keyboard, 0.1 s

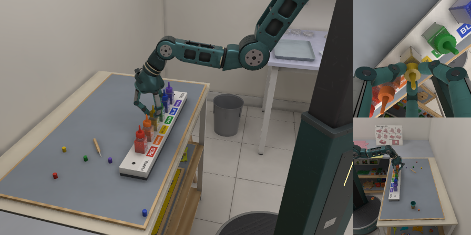R -87 591 968, 6 100 0, 100 -6 0, 21, tips 0 -19 151, 17 10 151, -17 10 151. Base. Camera 706, 0 54 84, 100 1 0

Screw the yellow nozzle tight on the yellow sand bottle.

> x15 thumb 0 -7 5 index 10 6 8 middle -10 6 8
